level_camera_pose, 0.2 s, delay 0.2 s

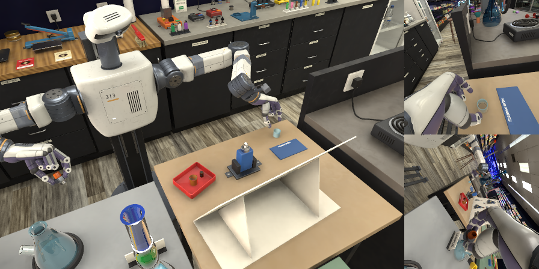R -428 569 516, 41 87 -29, 82 -21 53, 23, tips 15 28 124, 23 66 125, 6 67 125, -10 43 56, -22 42 51. L 266 683 888, 29 89 -34, -76 0 -65, 30, tips 15 -15 124, 15 -78 125, 6 -44 74, -10 -40 66, -21 -40 59. Base. Camera 743, -3 64 77, 100 4 0
R393642379541587471582479553023t500500500i500500500m500500500r500500500l500500500 L566671472529589466424500435030t500500500i500500500m500500500r500500500l500500500 B500500500

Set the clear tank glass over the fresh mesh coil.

R393642379541587471582479553008t500509498i499495499m500494498 L567672471529589466424500435031
